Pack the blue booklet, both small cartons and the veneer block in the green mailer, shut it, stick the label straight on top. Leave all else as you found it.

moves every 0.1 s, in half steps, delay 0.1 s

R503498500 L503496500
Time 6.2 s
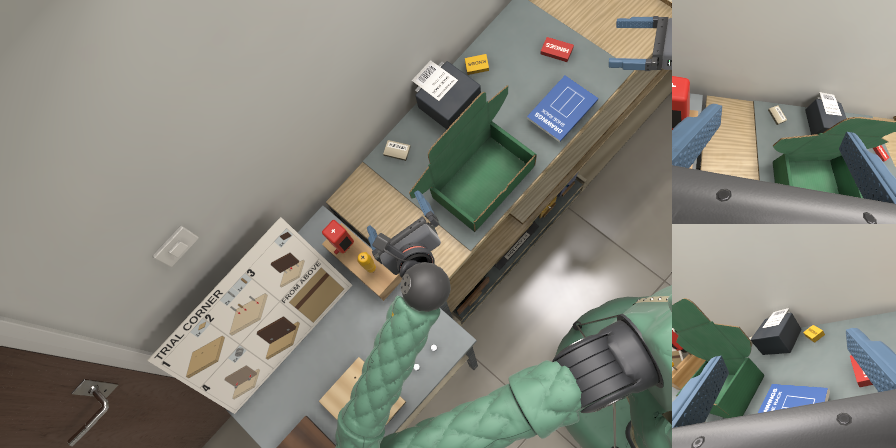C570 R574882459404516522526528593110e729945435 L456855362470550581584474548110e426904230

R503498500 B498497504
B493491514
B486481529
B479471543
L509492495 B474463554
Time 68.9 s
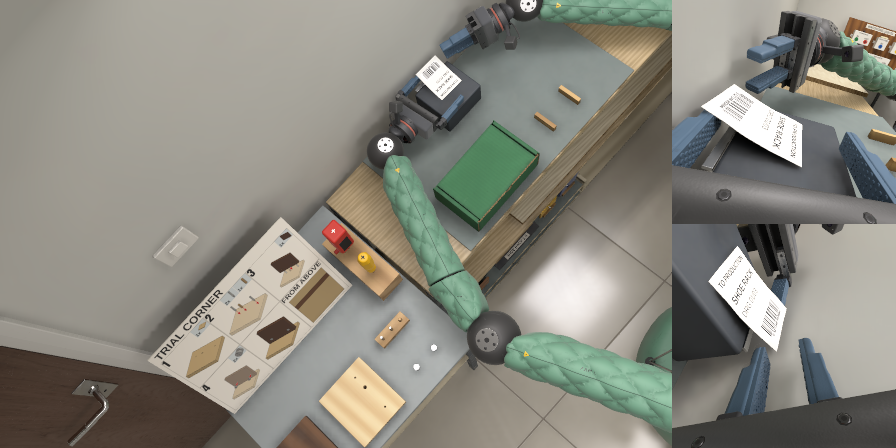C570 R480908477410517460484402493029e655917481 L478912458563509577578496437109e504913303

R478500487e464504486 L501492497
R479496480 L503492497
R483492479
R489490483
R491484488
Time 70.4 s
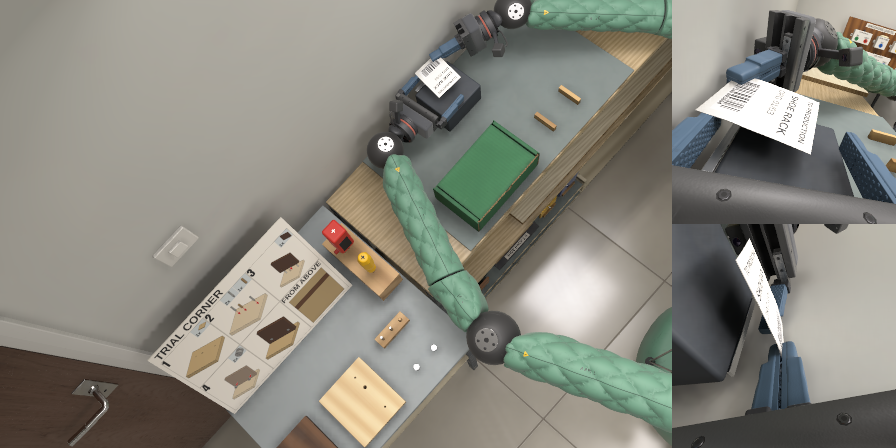C570 R474907473410517460485401494000e648916479 L479912458563509577578497437109e504912303

hold
hold
hold
hold
hold
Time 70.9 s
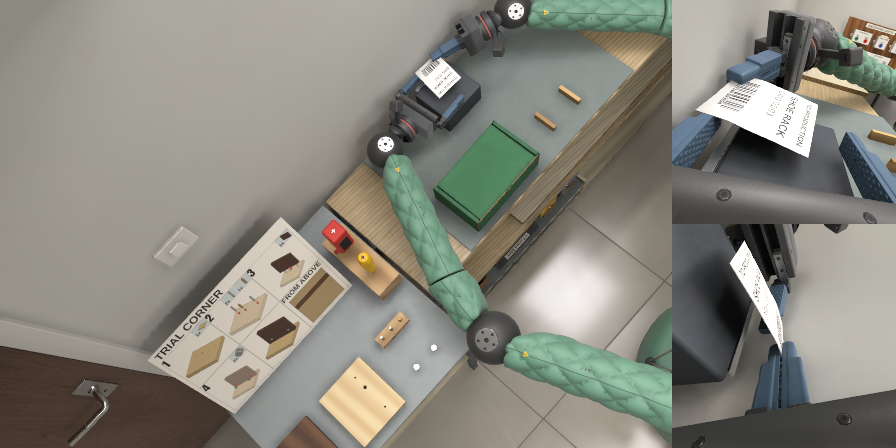C570 R474907473410517460485401494000e648916479 L479912458563509577578497437109e504912303

R503494497
hold
hold
hold
R504480494
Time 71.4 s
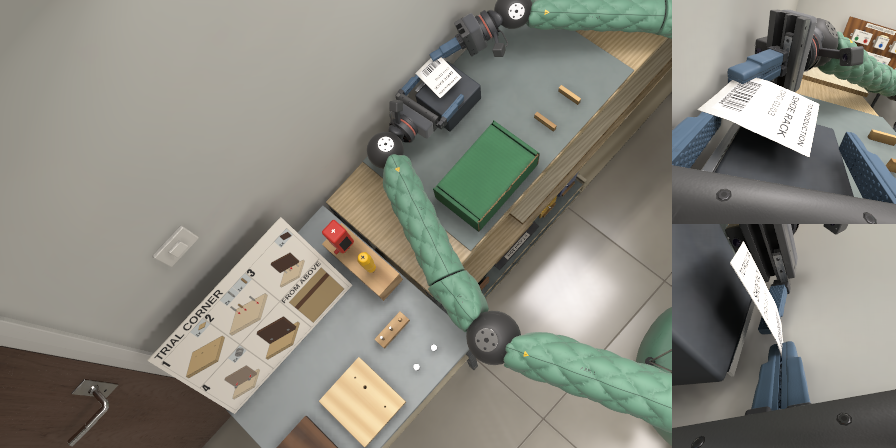C570 R474907473410517460485401494000e648916479 L479912458563509577578497437109e504912303

R508464488 L500496494
R518456474502500499500 L489492478
R527460455 L478488459
R537466430503500497500 L469486443
R543476412502500495500 L473484431499500503460e486494465
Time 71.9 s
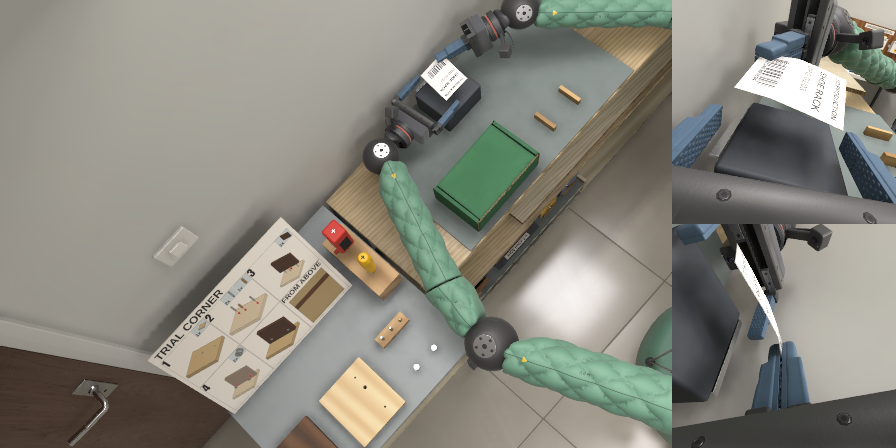C570 R478899466410518460484402493000e652911481 L475911453563509577578497437109e502912300

R546484405502500495500 L497484420491502510460e479482440
R549490401502500495500e527454513 L522482408482502515460e471464415
R551496399502498495500e526450511 L537480402478504520460
R549498401502498495500e518446508 L540480400478504521460
R548506404502500495500e510446505 L541484402478504521460
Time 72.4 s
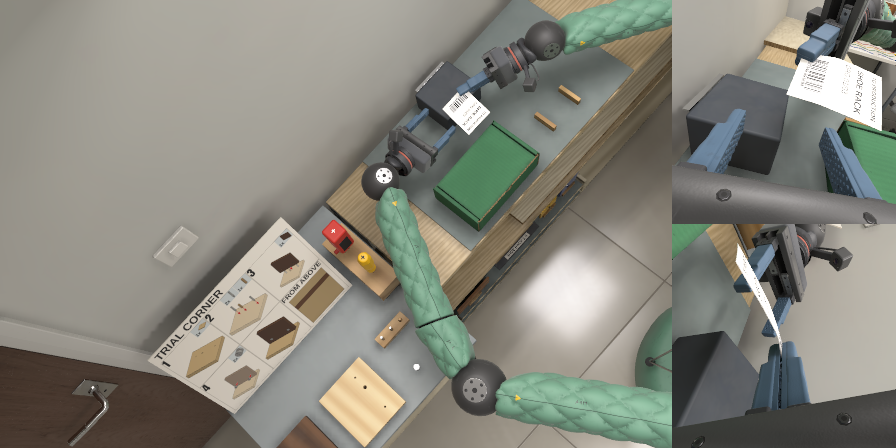C570 R491897441411522461480403491000e663896487 L478907430562526574577498436069e495905276

R546510403502500495500 L541486402476504522460
R546516403502498495500 L542484400476506522460
R544516410502498495500 L542482400476506522500
R534516429502500495500 L539482403476506522500
R525514449e488518498 L537482413480504521500e502448445
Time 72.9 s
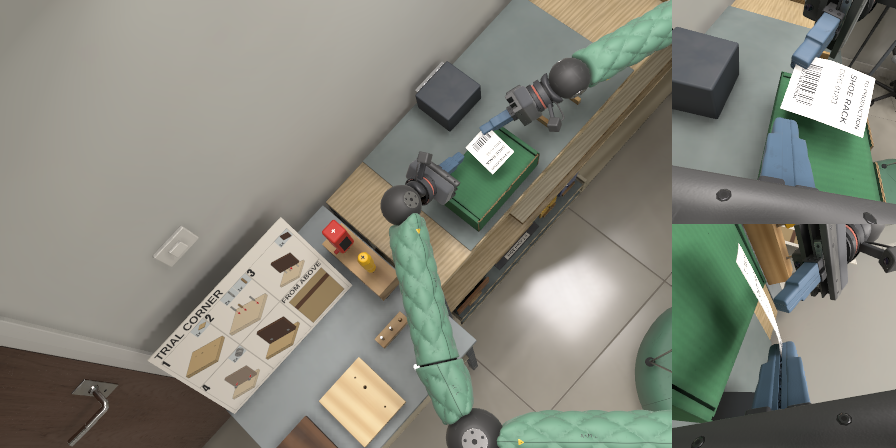C570 R502901418412527461476404489000e668880488 L489904405557551564575500434000e492890251

R513508473 L529488433484504515500e505460457
L522490451487504511500e503476480
L511494474e501490497
R501498497 Le499498509
hold
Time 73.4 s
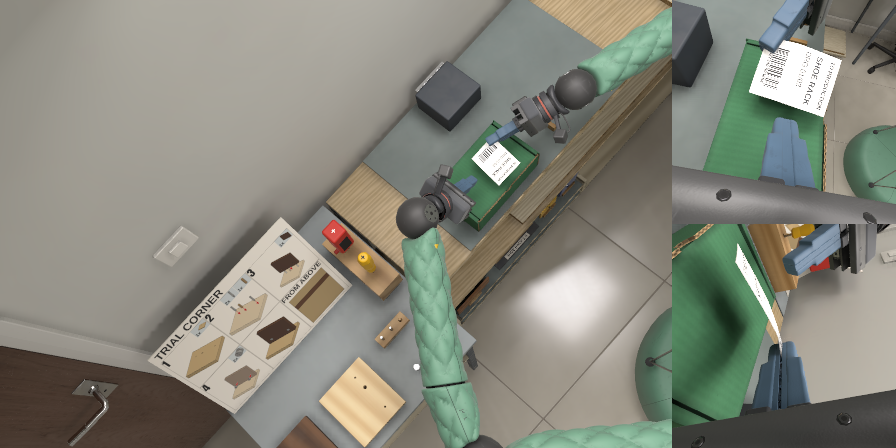C570 R504902414412528461475404489000e668883488 L494901392552564557573500432000e493879238

R503496497
hold
hold
L504496499
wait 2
L502496499
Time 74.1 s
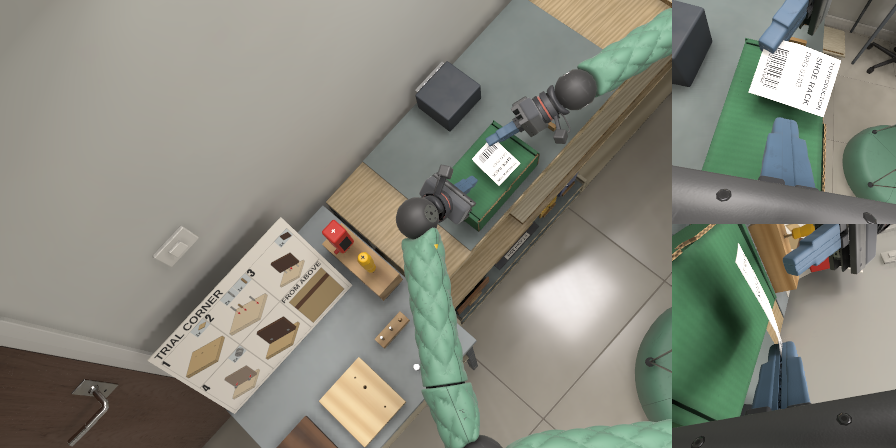C570 R504902414412528461475404489000e668883488 L494901392552564557573500432000e493879238

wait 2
R498508494500494500500
R496516495500488500500e478474494
R491520499502486499500e479504495 L510502503
R490526502502484499500e478564498 L527510509
R491528499500486500500 L547520516
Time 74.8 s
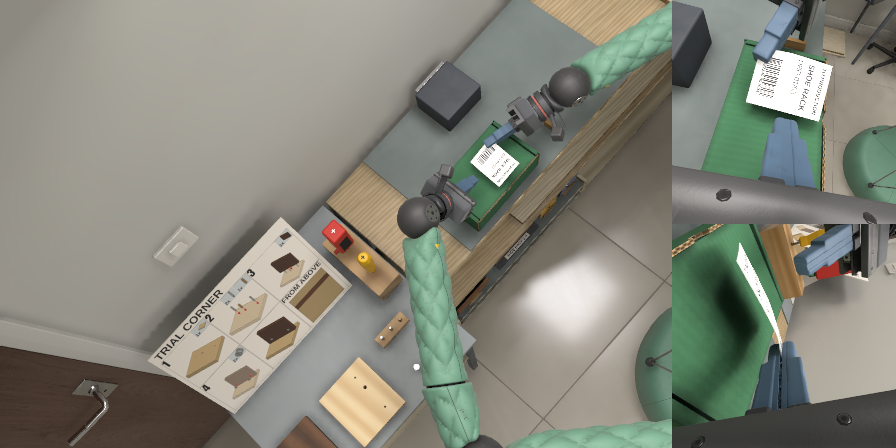C570 R503906414416528454476404486000e666879487 L496902392552564557573500432000e493879238

R496524501498492501500 L564526522499498503500
R500520500e492566497 L564536520
R502506499e492544497 L544536513
Re490522497 L521536505
L508530499
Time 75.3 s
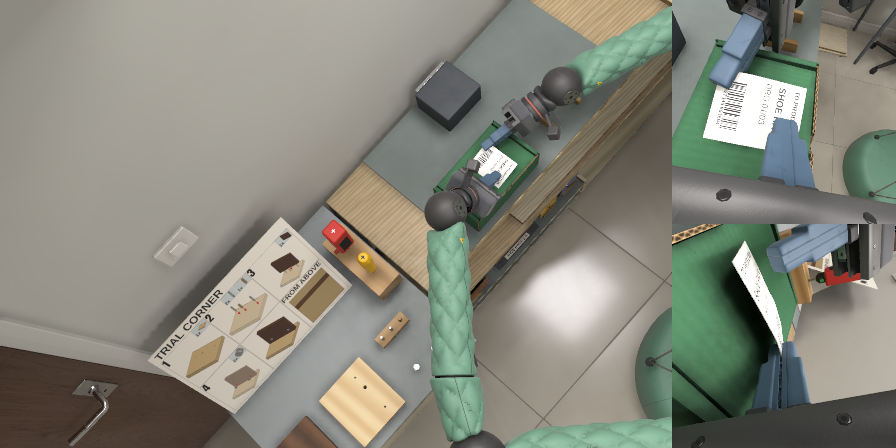C570 R502912415418528449476404485000e665894487 L508911397551565557574500433000e493880240

L502514499
hold
L502500499
hold
hold
